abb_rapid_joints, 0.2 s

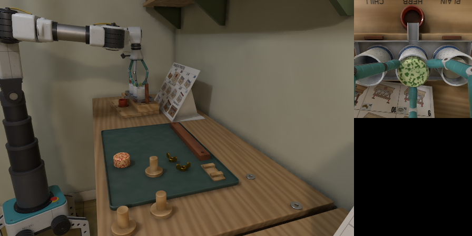R joints 84 27 -83 88 83 -93 13, 646 -90 150, 1 0 -100, 68 73 1, 52, tips 0 -32 199, 28 17 199, -28 16 200. Torso joints 431. Base. Camera -89 -1382 426, 60 74 -32, 78 -63 1
MoveAbsJ [83.9,26.9,-83.2,88.0,83.0,-93.4,13.3], vmax, fine, tool0;
g_MoveTo 51.9;
Set_thumb [0.0,-31.8,199.3];
Set_index [28.4,16.7,199.4];
Set_middle [-27.9,16.4,199.8];
Set_torso [431.2];
Set_base [0.0,0.0,0.0];

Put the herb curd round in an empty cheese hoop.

MoveAbsJ [83.8,26.9,-83.2,88.2,83.0,-93.4,13.5], vmax, fine, tool0;
g_MoveTo 53.8;
Set_thumb [0.0,-33.2,199.3];
Set_index [29.4,17.7,199.3];
Set_middle [-28.8,17.3,199.7];
Set_base [0.1,-0.1,0.0];
